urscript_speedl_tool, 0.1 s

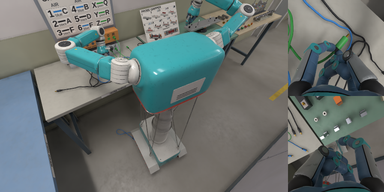R 347 479 1102, -15 98 14, 71 20 -67, 0, tips 0 18 95, 15 0 123, 0 -16 67, -15 0 123. L -270 643 812, 12 93 -36, 30 -38 -88, 0, tips 0 -18 95, 11 0 122, 0 16 67, -5 0 120. Base. Camera 1597, 1 78 62, 100 -1 0

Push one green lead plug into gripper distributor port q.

speedl(in_tool([0.000, 0.000, 0.000, 0.00, 0.00, 0.00]), a=5) # right
rq_move(255) # right
set_thumb([0.000, 0.000, 0.000]) # right
set_index([0.000, 0.000, 0.000]) # right
set_middle([0.000, 0.000, 0.000]) # right
set_ring([0.000, 0.000, 0.000]) # right
speedl(in_tool([0.047, 0.108, -0.096, 0.02, 0.35, -0.88]), a=5) # left
rq_move(255) # left
set_thumb([0.000, 0.000, 0.000]) # left
set_index([0.000, 0.000, 0.000]) # left
set_middle([0.000, 0.000, 0.000]) # left
set_ring([0.000, 0.000, 0.000]) # left
set_base([0.000, 0.000, 0.00])
